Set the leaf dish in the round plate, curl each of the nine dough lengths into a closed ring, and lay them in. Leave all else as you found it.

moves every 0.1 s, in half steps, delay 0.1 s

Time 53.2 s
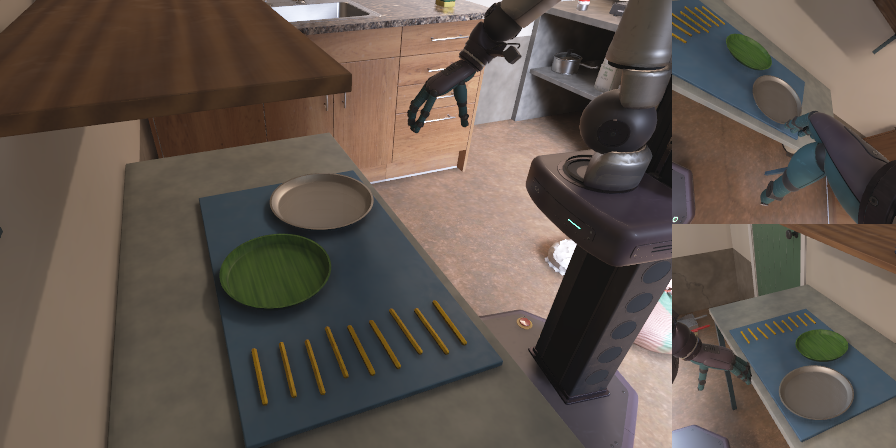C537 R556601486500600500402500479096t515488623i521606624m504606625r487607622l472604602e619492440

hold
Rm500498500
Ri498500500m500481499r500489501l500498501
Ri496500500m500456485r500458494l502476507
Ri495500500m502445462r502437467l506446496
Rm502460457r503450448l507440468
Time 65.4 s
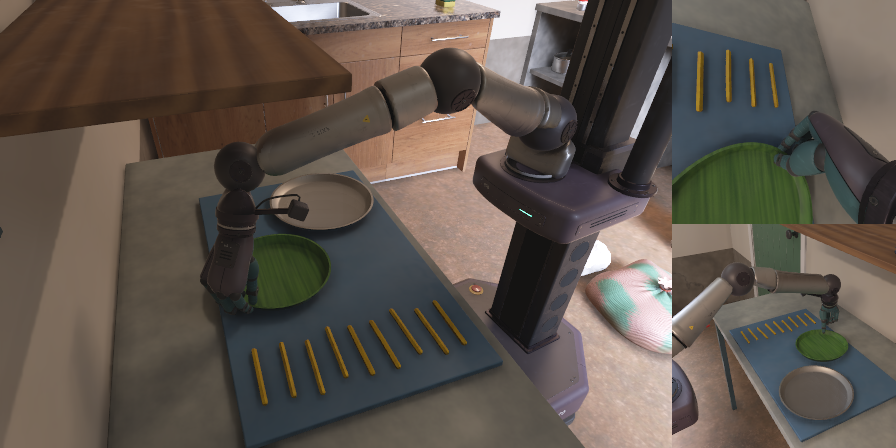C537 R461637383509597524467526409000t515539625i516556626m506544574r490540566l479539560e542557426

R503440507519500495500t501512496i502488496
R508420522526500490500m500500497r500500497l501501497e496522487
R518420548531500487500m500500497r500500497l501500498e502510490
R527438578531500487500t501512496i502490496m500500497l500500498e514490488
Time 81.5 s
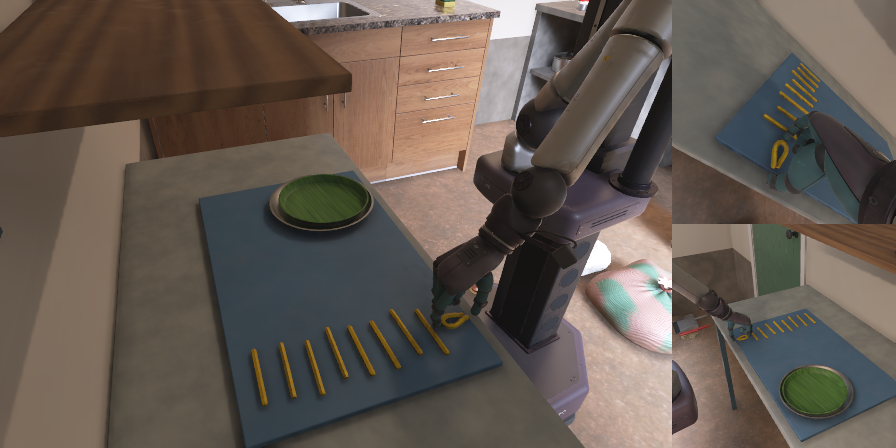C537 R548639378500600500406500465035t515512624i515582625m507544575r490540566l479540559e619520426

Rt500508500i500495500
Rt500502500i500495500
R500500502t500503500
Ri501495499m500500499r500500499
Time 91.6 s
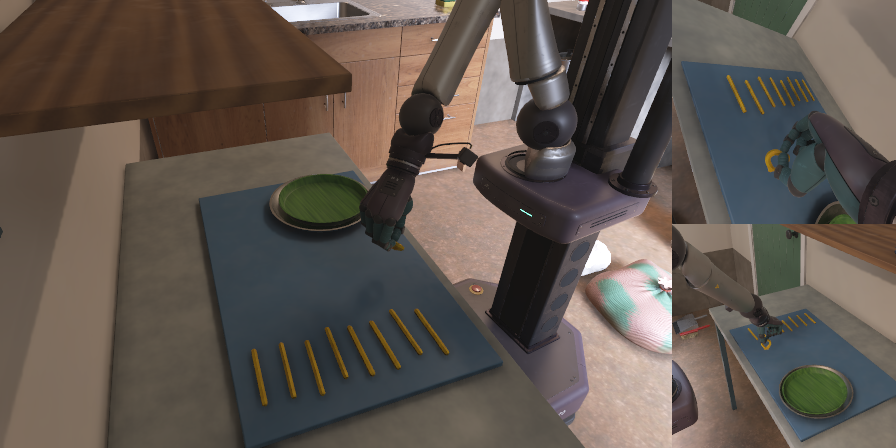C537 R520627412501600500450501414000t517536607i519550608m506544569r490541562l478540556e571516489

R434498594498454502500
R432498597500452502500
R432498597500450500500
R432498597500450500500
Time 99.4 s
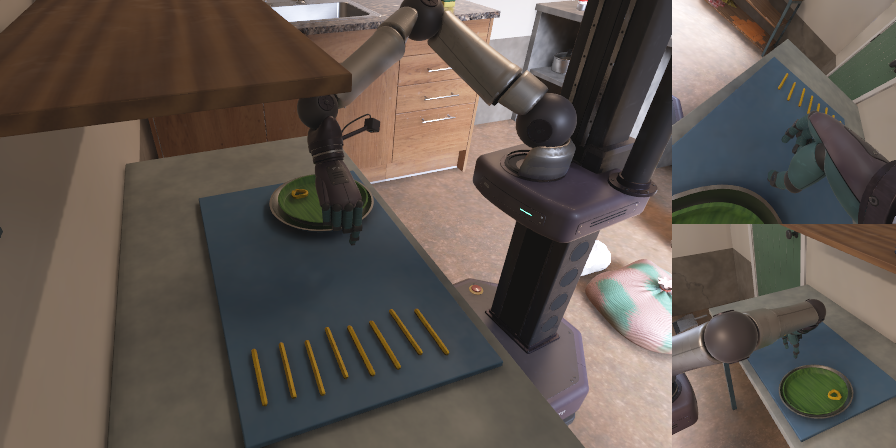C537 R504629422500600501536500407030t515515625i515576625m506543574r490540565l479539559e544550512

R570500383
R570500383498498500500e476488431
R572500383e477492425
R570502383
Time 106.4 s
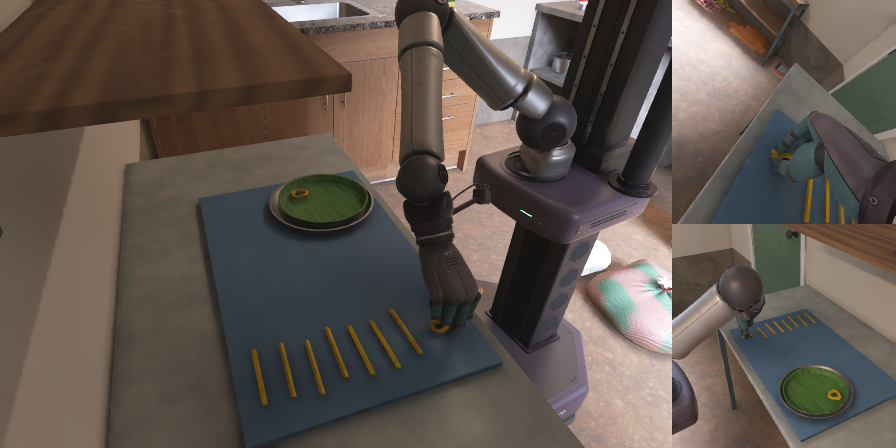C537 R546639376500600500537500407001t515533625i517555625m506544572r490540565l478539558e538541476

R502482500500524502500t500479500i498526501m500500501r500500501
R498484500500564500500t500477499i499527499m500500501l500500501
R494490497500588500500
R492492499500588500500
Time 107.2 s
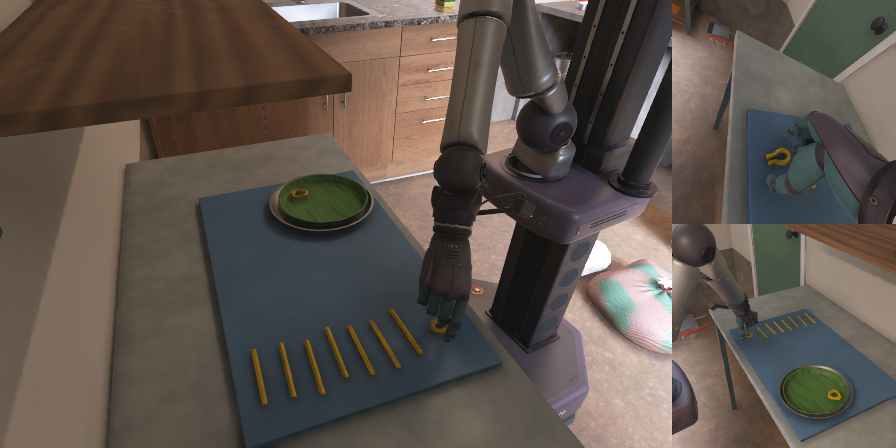C537 R544637376500600501475501403043t515507624i515586626m506544574r490540566l479539560e562520461

R496496499498552502500
R496498501500548502500
R498498502500546502500
R498498502500544502500
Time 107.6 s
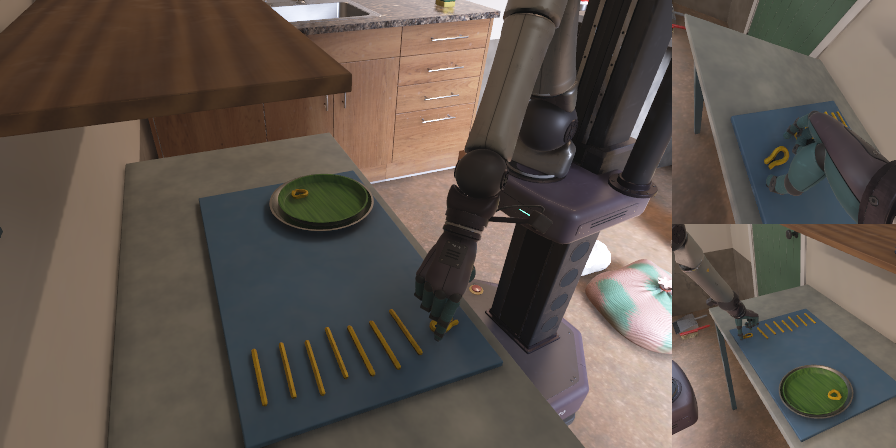C537 R543637375500600500445500417043t515507624i515586626m506544574r490540566l479539560e584514444

R498498502500544502500
R496500501500546500500
R498502502500550500500
R498504502500554502500
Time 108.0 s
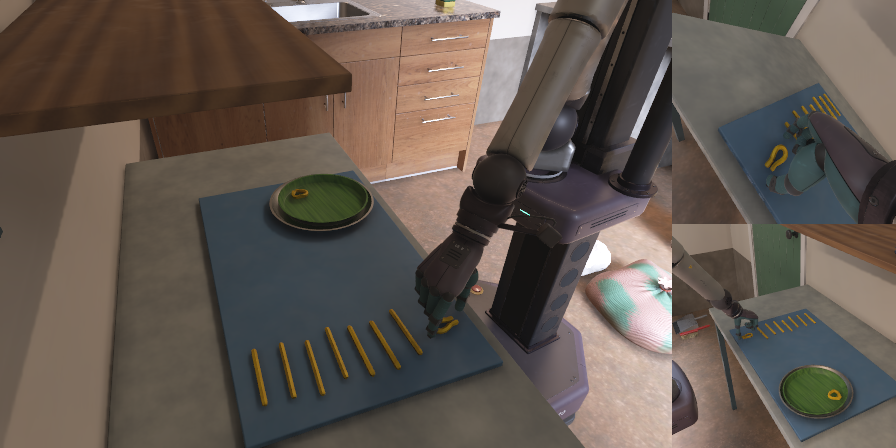C537 R543637375501600500427500432043t515507624i515586626m506544574r490540566l479539560e597515436

R500504502502556502500e631550416
R500504500502550502500
R500506500
R500506502500516502500
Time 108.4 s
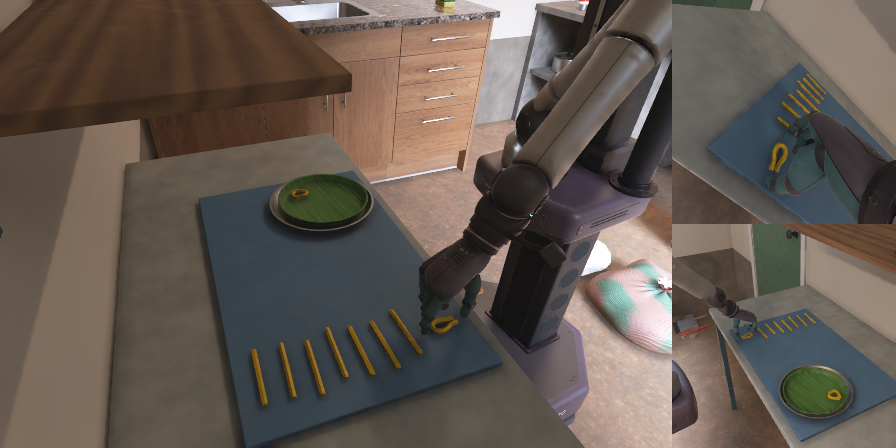C537 R543638375500600500409500458043t515507624i515586626m506544574r490540566l479539560e619523421

hold
hold
hold
R501500504500502500500t500505500i500496500
R501500506500504500500t500513500i500489500
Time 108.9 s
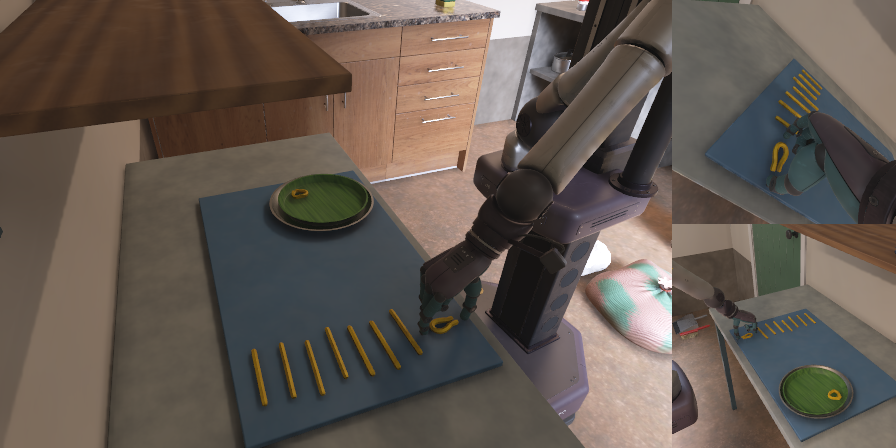C537 R543639375500600500408500460043t515507624i515586626m506544574r490540566l479539560e621524420

R503500509500506500500i500489500
R503498509500506500500t500510500i500488500
Rt500508500i500494500
R501498504t500503500i500494499
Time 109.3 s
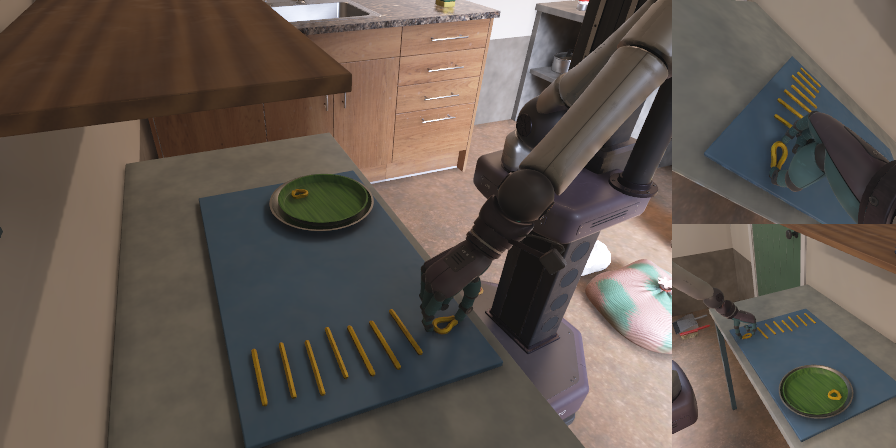C537 R543639376500600500407500463023t515520624i515573626m506544574r490540566l479539560e623525419

Rt501500500i501495499m500500499r500500499l500500499
Rt501500500i501495500m500500498r500500498l500500498
Rm500500497r500500497
Ri500497500l500500498
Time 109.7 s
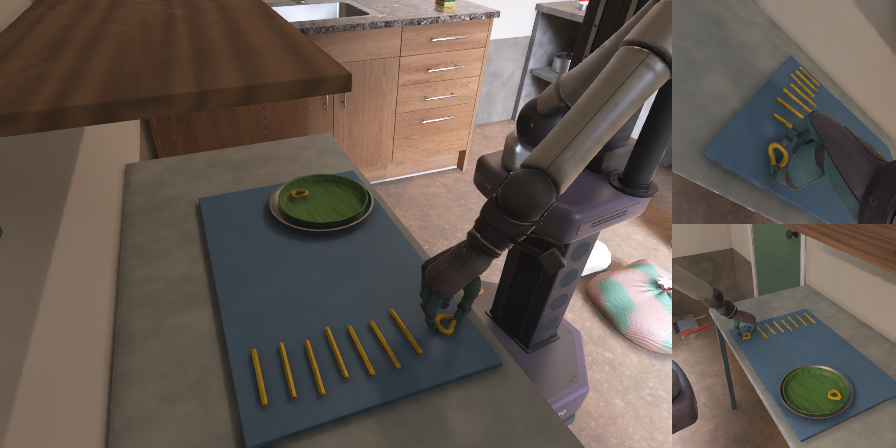C537 R543639376500600500407500464019t515522624i516568625m506544572r490540565l479539558e623525419

Rt500503499i500497499
Ri500497499m500500499
Rt500502500
hold
Rt500499500i500501500
R500494502t500494501i499508501m500500502r500500501l501500501
R500490502t500488501i499516501r500500502l500500502
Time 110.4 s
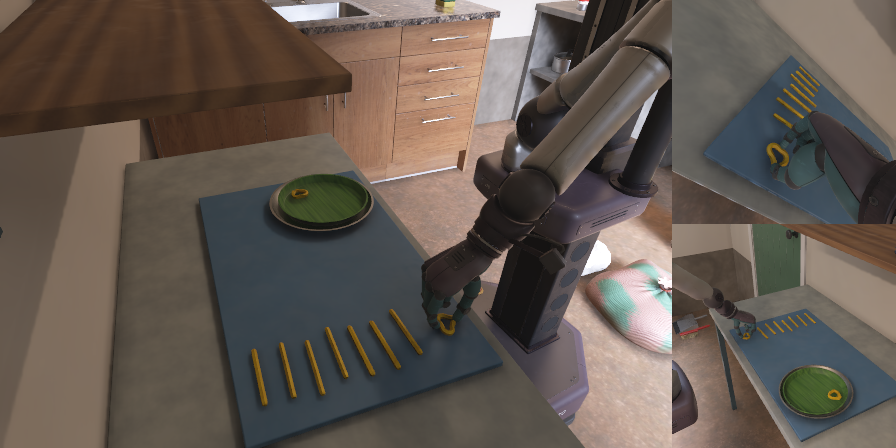C537 R543639376500600500407500464015t515524624i516565625m507544570r490540563l478539557e623525419

R502482502t500487500i500517500m500500502l500500502
R502482502i500511500m500500502r500500502l500500502
Rm500500502
hold
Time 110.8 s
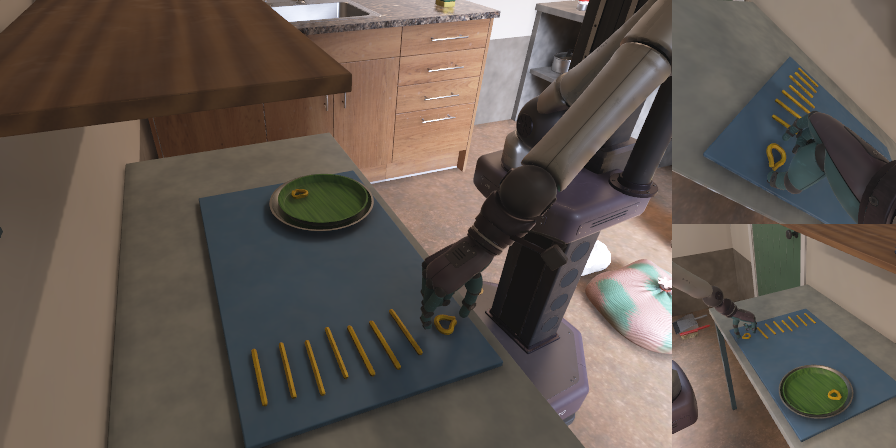C537 R543637376500600500407500464037t515511624i515583625m507543573r490540565l478539559e623524420

hold
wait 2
Rt500497500i500504500
Rt500491501i500511500
Rt500484500i500517499
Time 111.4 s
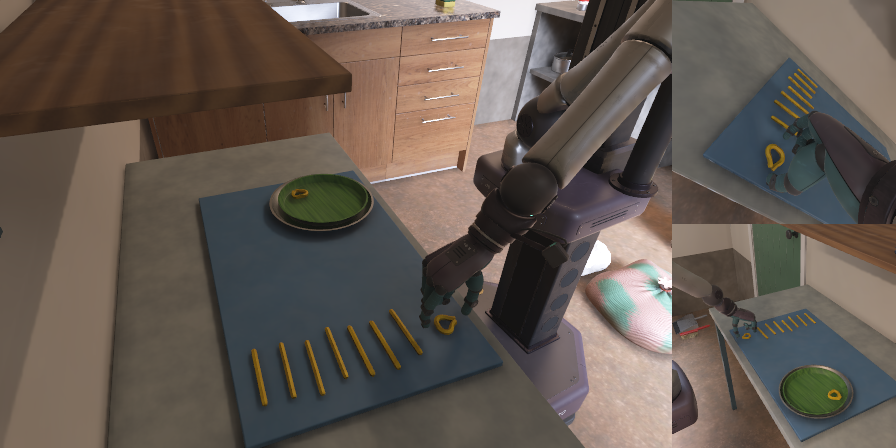C537 R543636376500600500407500464045t515506625i515589626m507543574r490540566l479539560e624524421

Rt500483499i500516498
Rt500488498i500510498
hold
hold
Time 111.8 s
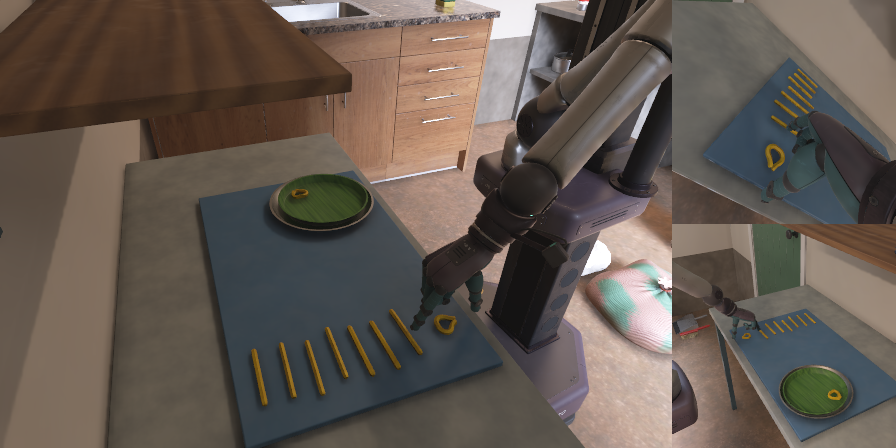C537 R543636376500600500407500464070t515489623i515605624m507543574r490540566l479539560e624524421

Rt500499500
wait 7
R495500503t500503501i500495501
R493500503t500511501i500483498
R490502500t500511501i500484497
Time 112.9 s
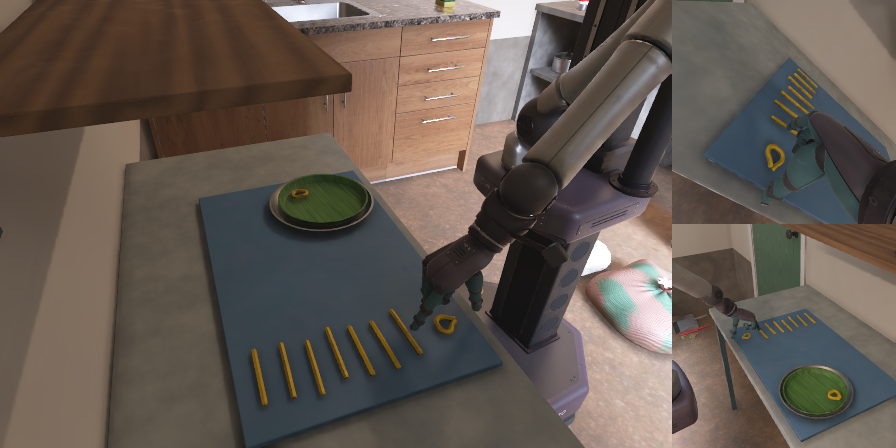C537 R543636376500600500407500464068t515490624i515601625m507543574r490540566l479539560e623524421

R490502500500502500500t500511500i500486490
R490506500t500509496i501487485
R489508502t500511489i501489487
R491510503t501512483i502490493
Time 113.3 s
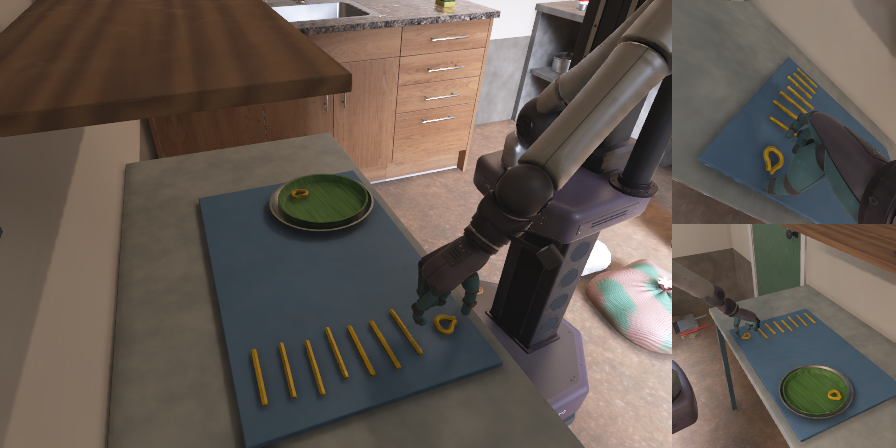C537 R541637376500600500407500464044t515503624i515581614m507543574r490540566l479539560e622524420

R494512501t501510486i501491499
R498514502t501511492i502488500
R500516502t501511497i501495500
R500516502t501512500i501495500
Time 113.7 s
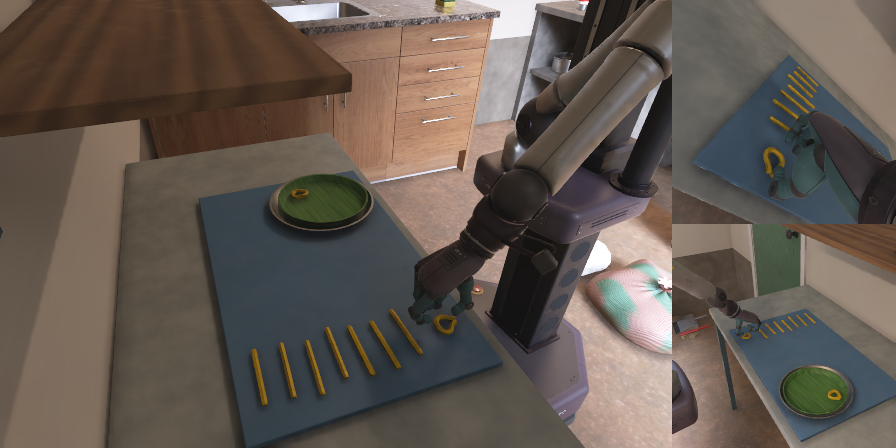C537 R540639376500600500407500464020t517520607i518565608m507543574r490540566l479539560e620526418

R500518502t501508500i500497500
R500516502t500506500
R500514502t499496499i500498499
Rt500499498i501495498m500500497r500500498l500500498
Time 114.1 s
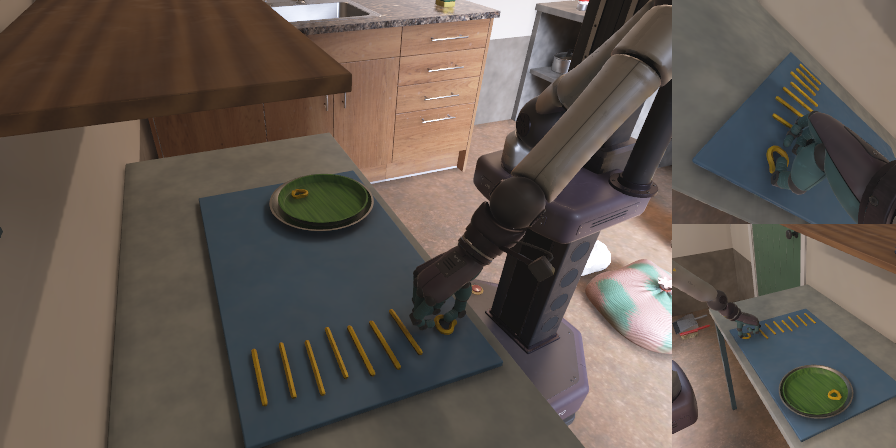C537 R540642376500600500407500464008t518530607i518562608m507543574r490540566l479539560e619527416

Rt500502500i500499500m499500500r499500500l501500500
Rt501503501i500501501m500500501r500500501
Ri499501501m500500502l500500501
Rt500500499i500497499m500501500r500500499
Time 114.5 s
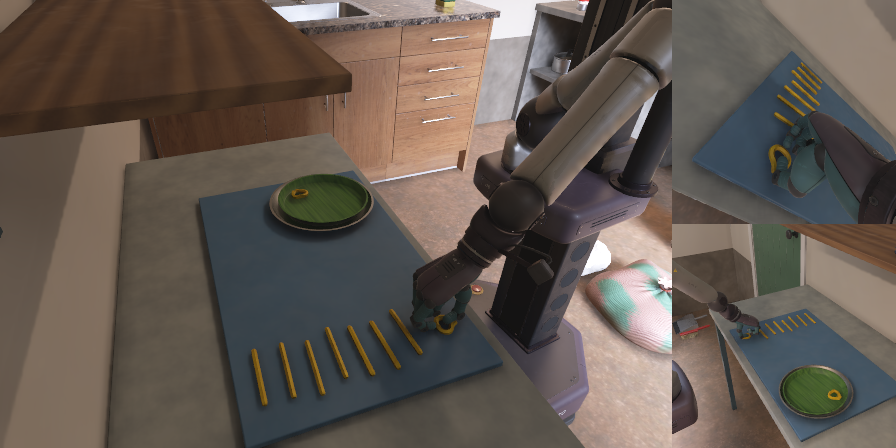C537 R540643376500600500407500464006t518531606i518561608m506543574r490540566l479539560e619527415

Rt500501500i500501500m500500501r499500500
Rt500504500i501495500
Rt500504501m500500501r500500501
Rt500504500
Rt500503500i500495500
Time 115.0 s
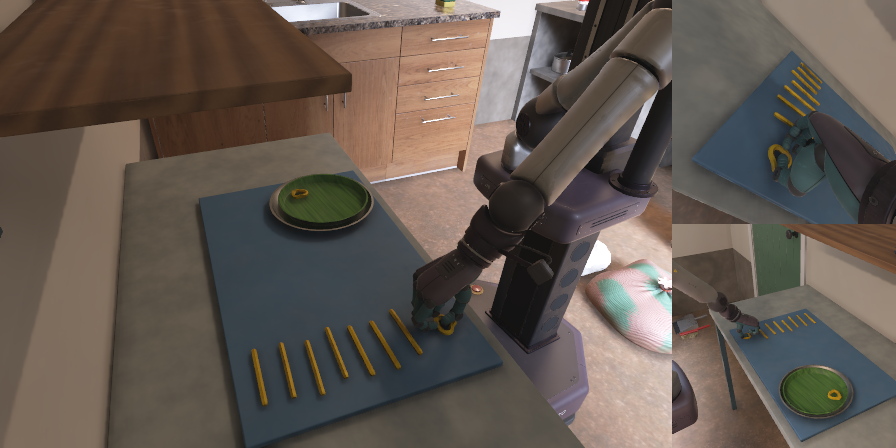C537 R540643376500600500407500464001t518534606i519556608m506543575r490540566l478539560e619527415

Rt500503500i500495500
Rt500498500
Ri501495499
Ri501495499
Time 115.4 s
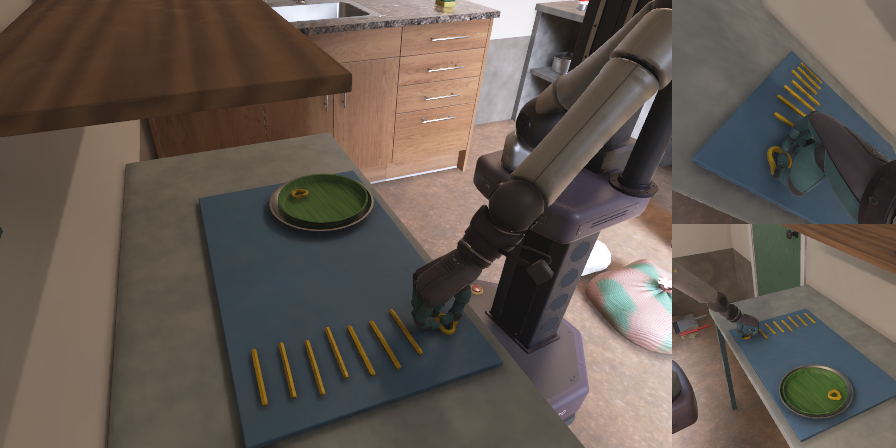C537 R540643376500600500407500464000t518535607i519552608m506544575r490540566l478539560e619527415

Rt500502499i500499499m500500499r500500499
Rt500504499i500499499m500500497r500500498l501500498
R502488502500498500500t500504499r500500497
R502468502500494500500m500500497l501500497
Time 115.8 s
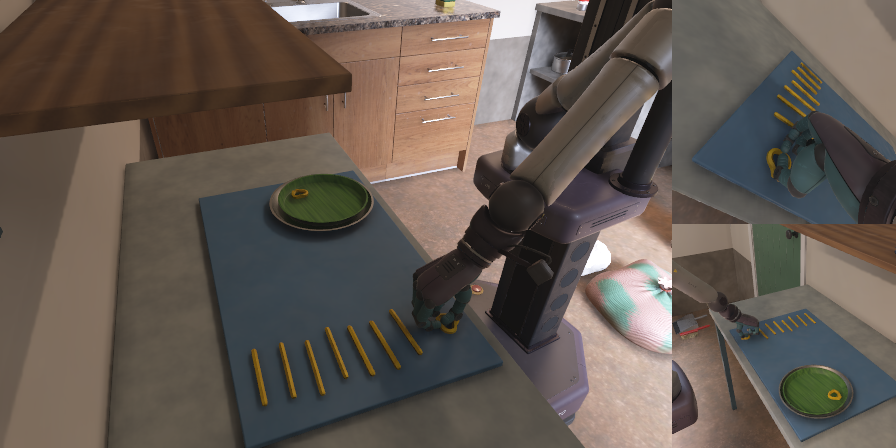C537 R540643376500600500407500464000t518535606i519551608m506544573r490540565l479539559e619527415

R496442511500484500500t500503499m500500497r500501498
R486422530498470500500r500501498l500501498
R477424547498464500500
R472442556498464500500i500498499
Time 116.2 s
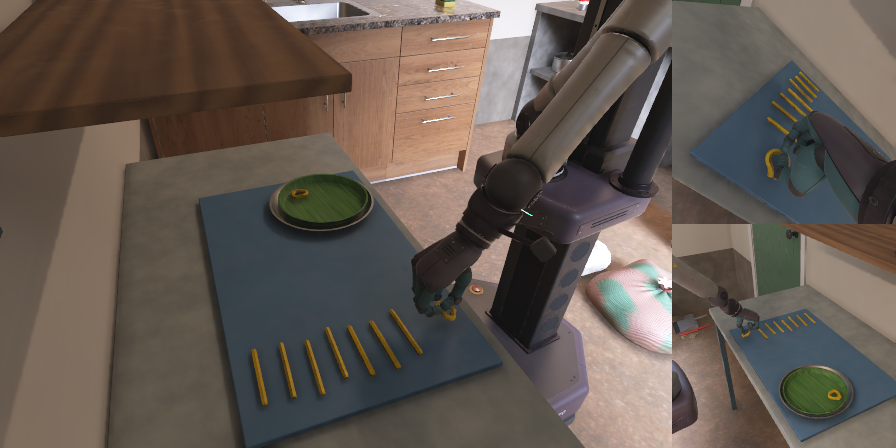C537 R539634378500600500411500455000t517536606i519551608m507544570r490541562l479540556e616521423

R472462556500468500500
R472474554500472500500
R474482552500476500500
R477488547500478500500e444486573
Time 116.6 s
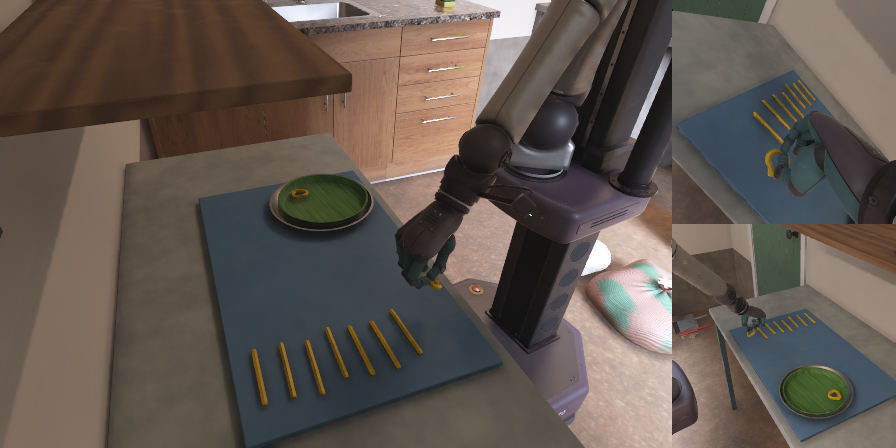C537 R534628387500600500421500439000t517536606i519550608m507544569r490541562l479540556e601511442

R478492545500480500500
R478496541500482500500
R478496543500482500500
R478496543500482500500
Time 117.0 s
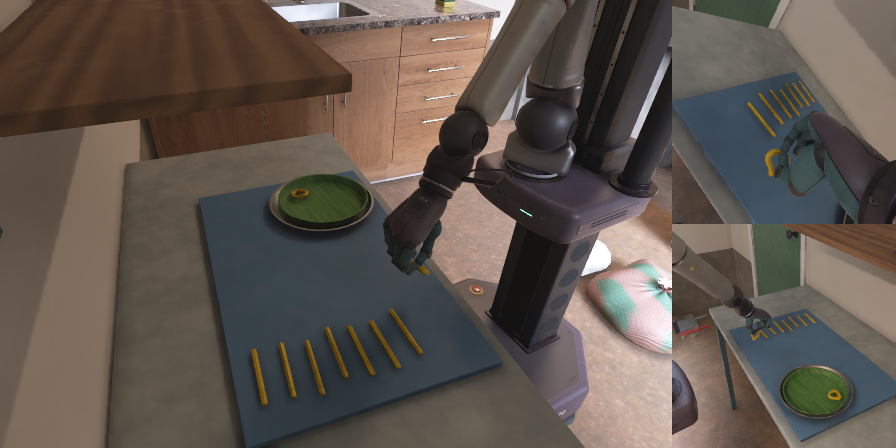C537 R530627394500600500428500430000t517536606i519550608m507544569r490541562l479540556e592509454

R478496545498480500500e455502567
R477496547498480500500
R477498549498478500500
R474498552500478502500e467508559
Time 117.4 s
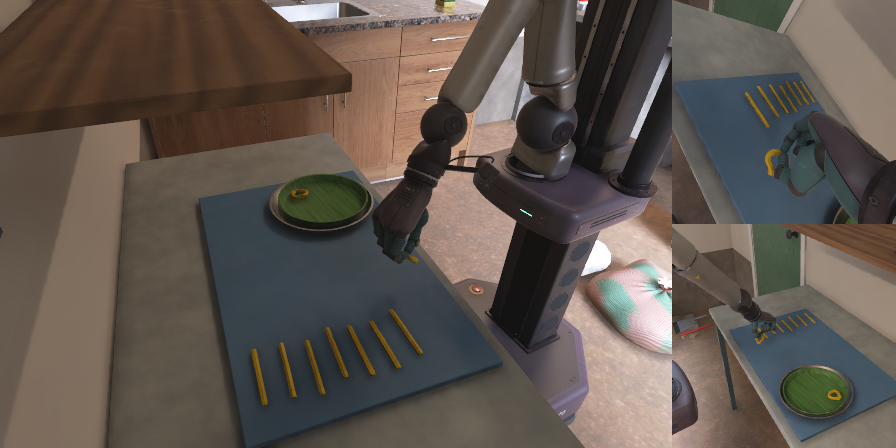C537 R527627401500600500436500423000t517536606i519550608m507544569r490541562l479540556e585509465

R466498567500470502500e466510567
R454498585500462500500e465516573
R448498598500456500500e461520578
R444498606498452500500e462524574
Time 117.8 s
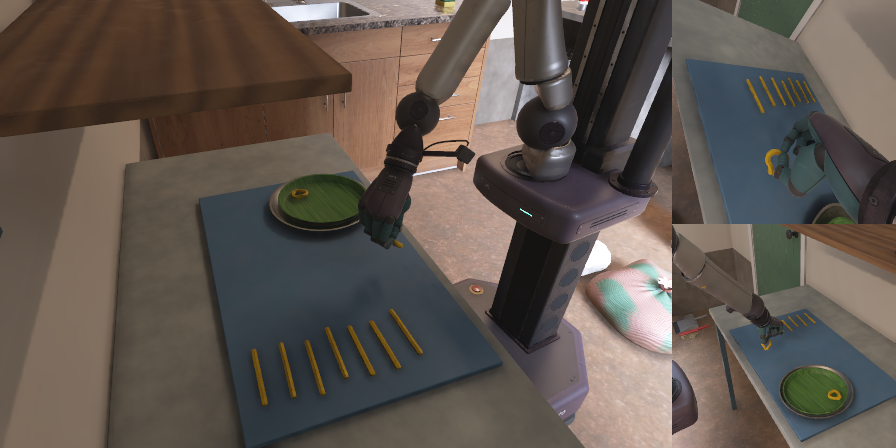C537 R521627412500600500451500413000t517536606i519550608m507544569r490541562l479540556e579511475

R444498608498452500500e461526568
R446500608500452500500e458528562
R446500608500452500500e457530557
R446500608500452500500
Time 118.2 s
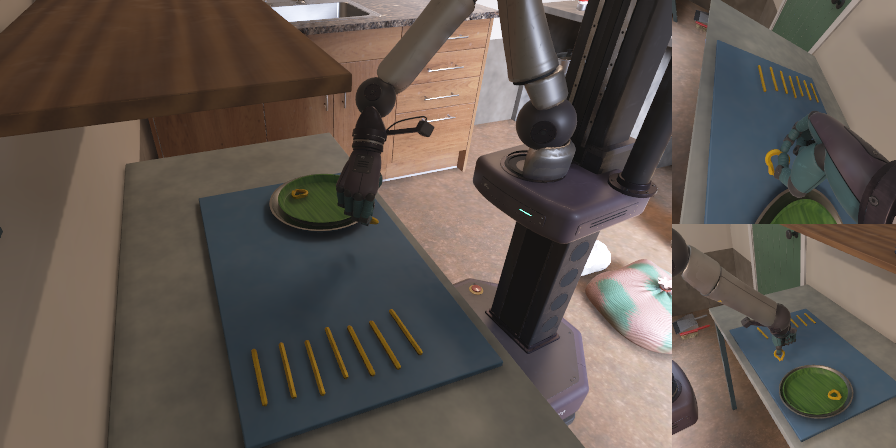C537 R510626432500600500480500402000t517536606i519550608m507544569r490541562l479540556e571516490

R446500608500452500500
R446500606502452500500
R447500604502452500500
R446500606502452500500
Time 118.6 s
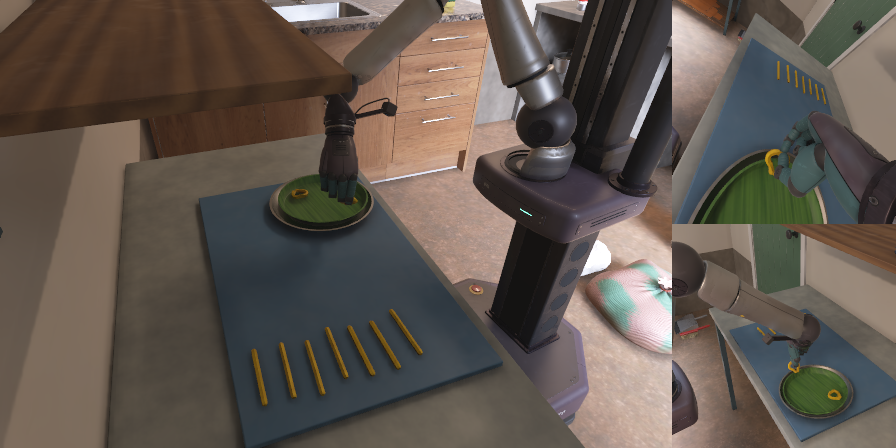C537 R501626449500600500508500400000t517536606i519550608m507544569r490541562l479540556e563523498

R446500606500454500500
R446498608500458500500
R443500612500470500500
R443500614
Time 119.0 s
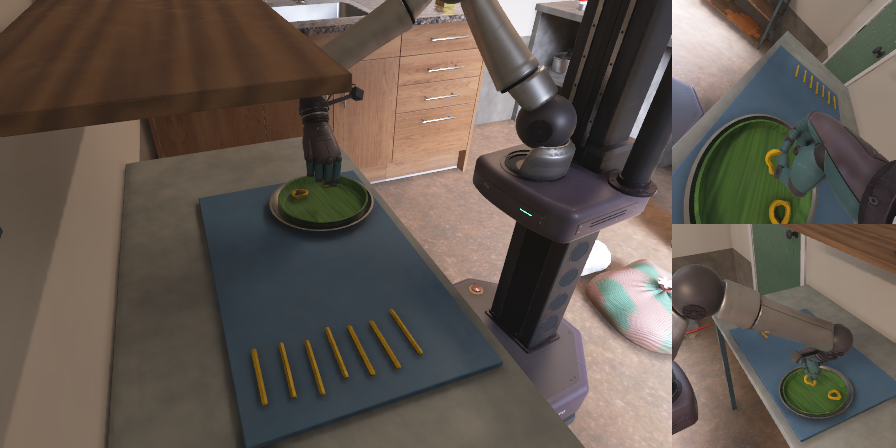C537 R493626465500600499530499405000t517536606i519550608m507544569r490541562l479540556e557530503

R450502599
R462504576
R475506550
R486508530
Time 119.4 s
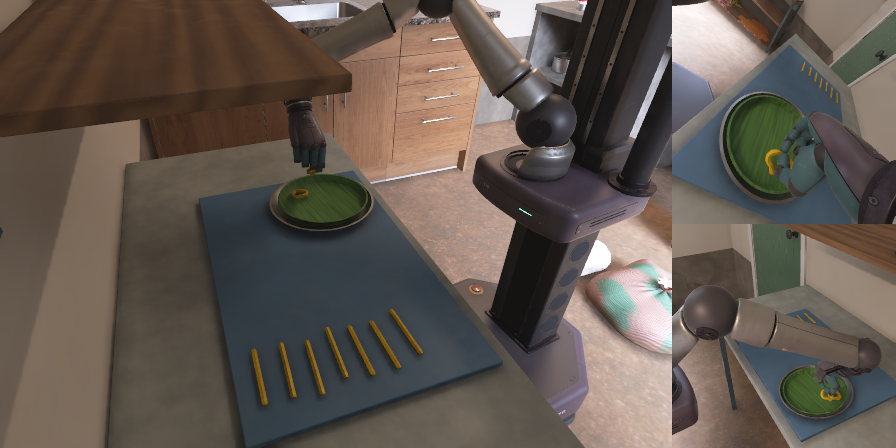C537 R484627481500600499534499406000t517536606i519550608m507544569r490541562l479540556e551538508

hold
hold
hold
hold
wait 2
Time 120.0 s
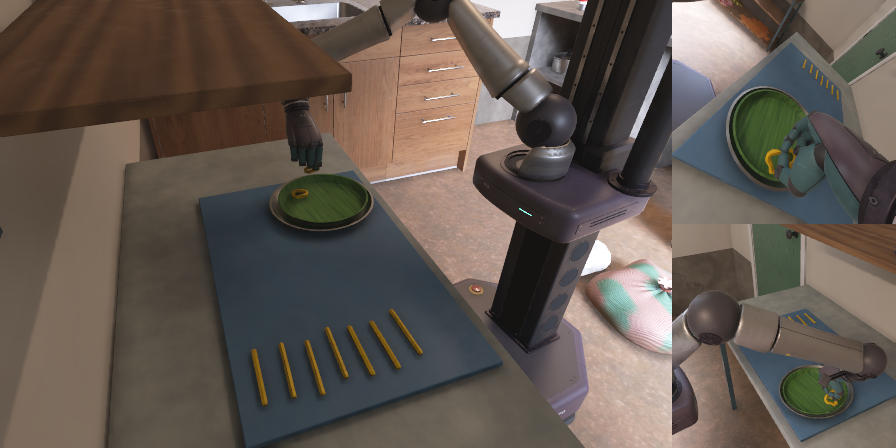C537 R483628483500600499534500406000t517536606i519550608m507544569r490541562l479540556e550540509

R503498496
hold
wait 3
R500512500
R498526498
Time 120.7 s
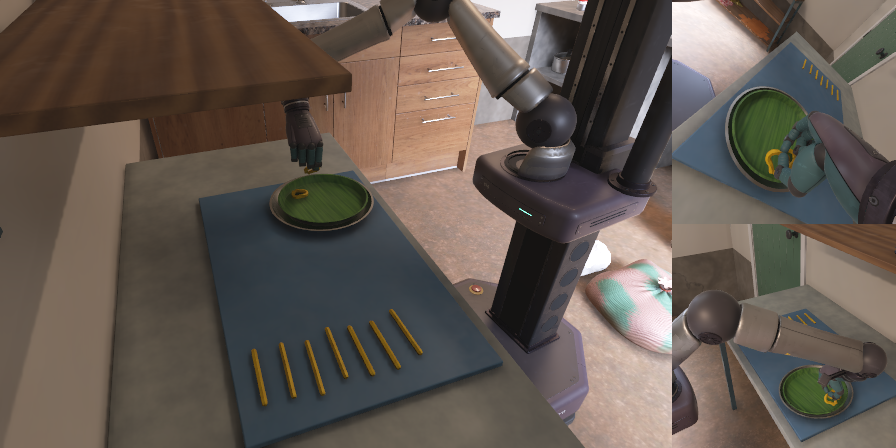C537 R483628483500600499534500406000t517536606i519550608m507544569r490541562l479540556e550540509

R502536490
R508538479
R511538474
R511538474
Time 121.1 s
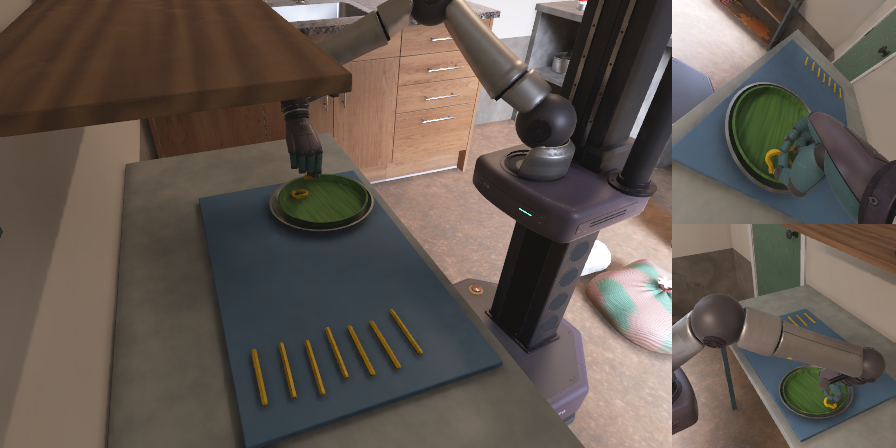C537 R483633482500600499534499406000t517536606i519550608m507544569r490541562l479540556e548542510

R507536481
R506530487
R505520495
hold
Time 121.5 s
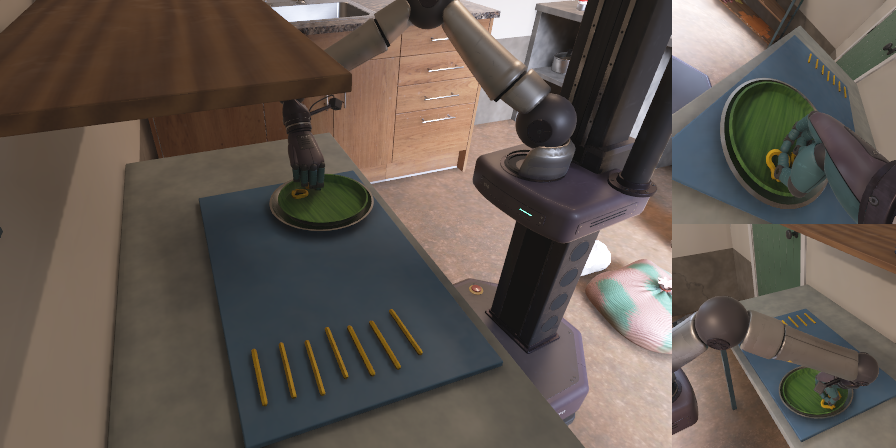C537 R484639478500600500534500406000t517536606i519550608m507544569r490541562l479540556e547543509

hold
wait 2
Ri500499499
R502496498t500500499i499504500m500500502r500500502l500500501
Rt500498500i499509500m500499503r500499503l500499503
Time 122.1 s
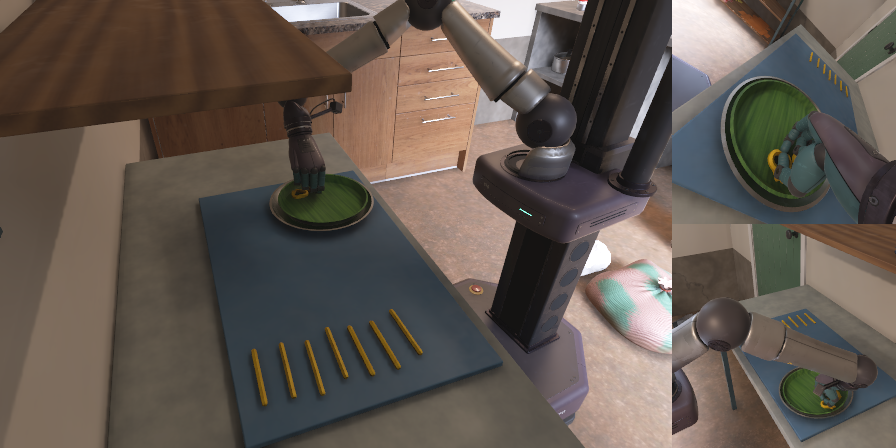C537 R484641478500600499534500406000t517536606i519550608m507544570r490541562l479540556e546544510

R502492498t500497500i499510500m500499504r500499503l500498503
R502476500m500500502r500500502l500499503
R502456500m500501502r500500502
R502438500
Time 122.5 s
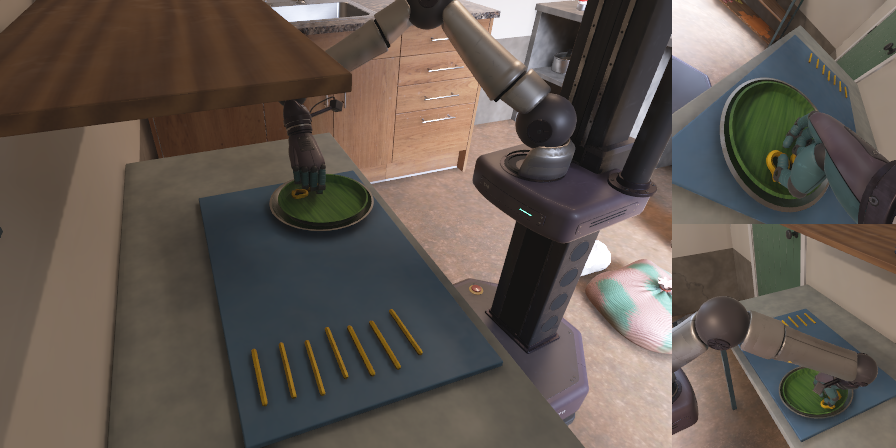C537 R484639478500600500534500406003t517534606i518561608m507543573r490540565l478539559e547543509

R502432498
R502448498
hold
hold
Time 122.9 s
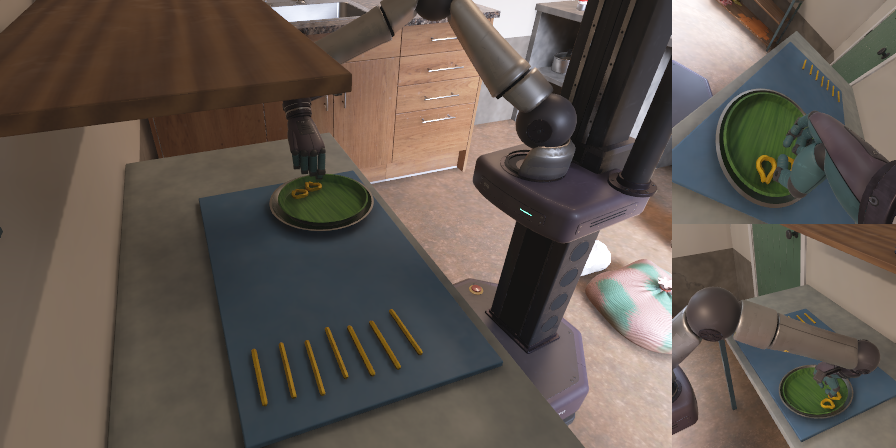C537 R484629478500600500534500406004t517533606i518561608m507544574r490540566l478539560e550539508

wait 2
R502498500t500499502i499501503
Rt501491509i498510511
Rt501478517i497526517
Rt501463515i497535512
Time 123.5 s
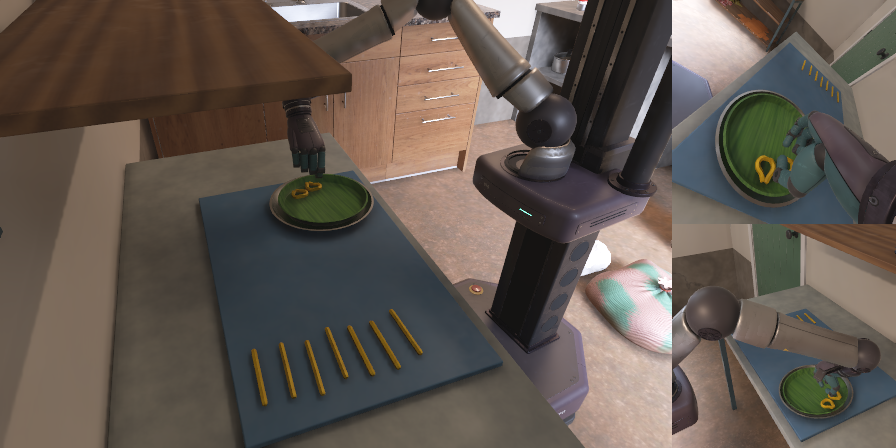C537 R484629478500600499534500406008t517531609i517565613m507544574r490540566l478539560e550538508

Rt498467508i499529504
Rt498478500i501516499
Rt497490498i501508499
hold
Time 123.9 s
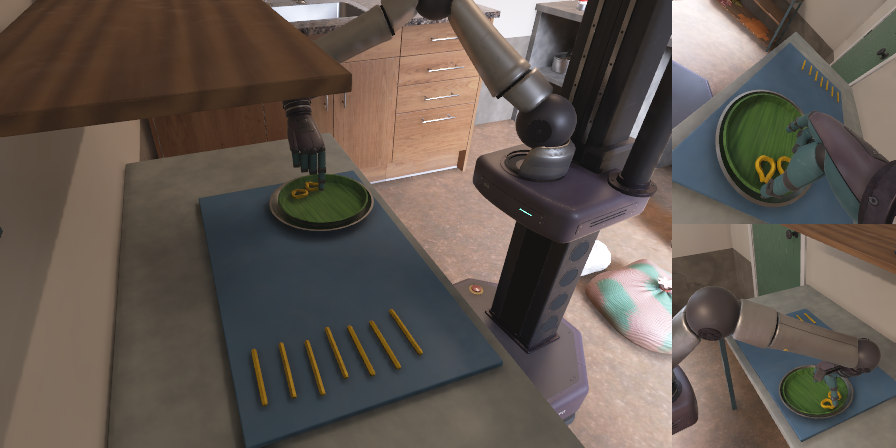C537 R484629478500600499534500406068t516491624i515603624m507544574r490540566l478539560e550539508

hold
hold
R511498472t500512501i500489501
R523498441i500488501
